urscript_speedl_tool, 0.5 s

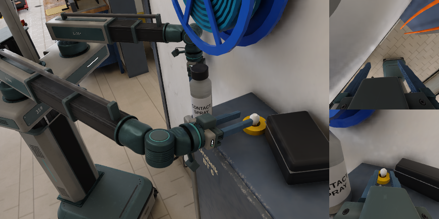R 131 477 519, 85 20 49, 51 -5 -86, 32. L 44 667 956, 0 100 0, -39 0 -92, 80. Camera 1755, -9 63 78, 99 14 0

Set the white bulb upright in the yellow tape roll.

speedl(in_tool([0.005, 0.002, -0.073, -0.01, 0.07, 0.00]), a=5) # right
rq_move(89) # right
speedl(in_tool([-0.001, 0.000, 0.000, 0.00, 0.00, 0.00]), a=5) # left
rq_move(0) # left
